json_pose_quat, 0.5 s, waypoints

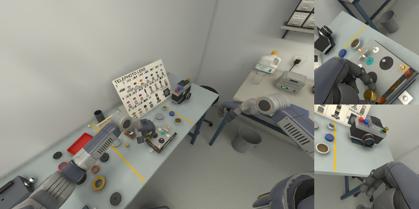R 483 -399 191, 0 0 -100, 99 17 0, 21, tips 14 29 124, 23 64 125, 7 65 125, -10 40 66, -21 39 60. L 492 -4 73, 0 1 -100, -49 87 1, 2, tips 5 -33 125, 26 -56 125, 7 -44 71, -10 -41 65, -22 -40 57. Base. Camera 114 -10 701, 70 -8 -71, -11 -99 0
{"right": {"position": [0.483, -0.399, 0.191], "rotation": [0.001, 0.645, 0.764, 0.002], "gripper": 0.021, "thumb": [0.014, 0.029, 0.124], "index": [0.023, 0.064, 0.125], "middle": [0.007, 0.065, 0.125], "ring": [-0.010, 0.040, 0.066], "little": [-0.021, 0.039, 0.060]}, "left": {"position": [0.492, -0.004, 0.073], "rotation": [0.000, 0.255, -0.967, -0.003], "gripper": 0.002, "thumb": [0.005, -0.033, 0.125], "index": [0.026, -0.056, 0.125], "middle": [0.007, -0.044, 0.071], "ring": [-0.010, -0.041, 0.065], "little": [-0.022, -0.040, 0.057]}, "base": [0.000, 0.000, 0.000]}

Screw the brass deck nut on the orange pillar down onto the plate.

{"right": {"position": [0.484, -0.399, 0.191], "thumb": [0.015, 0.029, 0.124], "index": [0.023, 0.065, 0.126], "ring": [-0.010, 0.040, 0.065], "little": [-0.021, 0.040, 0.059]}, "left": {"position": [0.493, -0.005, 0.073], "rotation": [0.000, 0.254, -0.967, -0.002], "gripper": 0.012, "thumb": [0.009, -0.027, 0.125], "index": [0.021, -0.065, 0.126], "middle": [0.007, -0.045, 0.070]}}
